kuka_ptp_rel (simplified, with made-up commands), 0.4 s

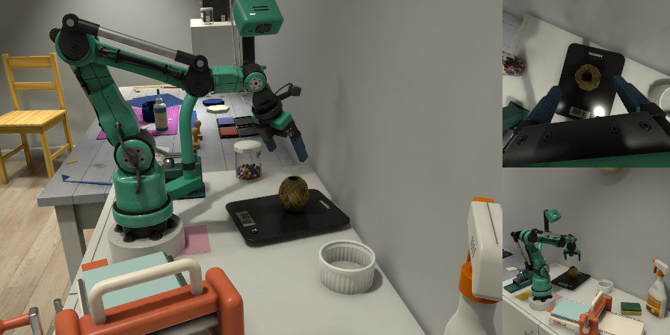R joints -47 -20 110 16 67 144, 165 243 165, 8 46 -88, 98 -17 0, 76. Camera 632 -470 469, -57 73 -37, 79 61 -3

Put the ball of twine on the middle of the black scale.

END
